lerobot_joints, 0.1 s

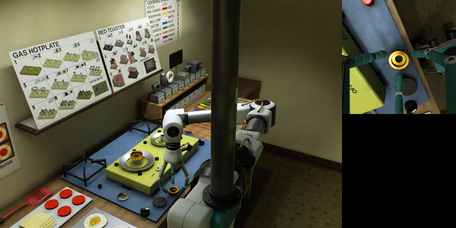R joints 108 90 -110 124 -93 86 89, 339 -366 45, 0 0 -100, -57 82 0, 56, tips 0 -34 199, 30 17 200, -30 17 200. Torso joints 342. Base. Camera -215 536 914, 47 -76 -44, -85 -52 -1
{"j1.pos": 107.5, "j2.pos": 90.3, "j3.pos": -110.1, "j4.pos": 124.3, "j5.pos": -93.2, "j6.pos": 86.0, "j7.pos": 89.4, "grip.pos": 32, "thumb_x.pos": 0.0, "thumb_y.pos": -34.4, "thumb_z.pos": 199.4, "index_x.pos": 29.8, "index_y.pos": 17.0, "index_z.pos": 199.6, "middle_x.pos": -29.9, "middle_y.pos": 17.3, "middle_z.pos": 199.6, "t1.pos": 341.9, "forward.pos": 0.0, "left.pos": 0.0, "turn_left.pos": 0.0}

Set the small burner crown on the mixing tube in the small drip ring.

{"j1.pos": 105.9, "j2.pos": 90.1, "j3.pos": -111.1, "j4.pos": 124.0, "j5.pos": -94.7, "j6.pos": 83.8, "j7.pos": 89.4, "grip.pos": 32, "thumb_x.pos": 0.0, "thumb_y.pos": -33.7, "thumb_z.pos": 198.9, "index_x.pos": 29.7, "index_y.pos": 17.3, "index_z.pos": 199.8, "middle_x.pos": -30.2, "middle_y.pos": 17.6, "middle_z.pos": 199.6, "t1.pos": 341.9, "forward.pos": 0.1, "left.pos": 0.1, "turn_left.pos": 0.0}
